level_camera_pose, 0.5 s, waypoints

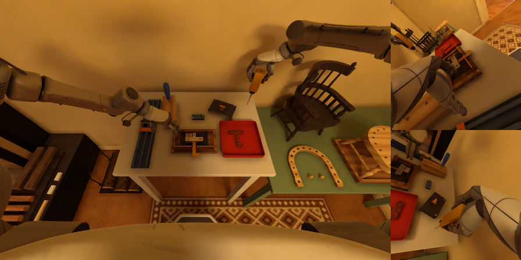R 290 458 608, 2 100 4, -90 0 43, 36, tips 14 23 134, 25 75 136, 7 75 136, -11 75 131. L -147 610 412, 2 100 1, -100 2 2, 96, tips 10 5 134, 26 -107 136, 7 -107 135, -11 -43 71. Base. Head 0 55. Camera 681, 0 82 57, 100 0 0
R572615402502600504410500543036t500500500i500500500m500500500r500500500 L463652353502600501400502502096t500500500i500500500m500500500r500500500 B500500500 E500500

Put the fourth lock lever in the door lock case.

R573614402502600504410500543021t505539486i497477493m500487495r500495499 L438659364502600500400502500095t500499500 B500499500
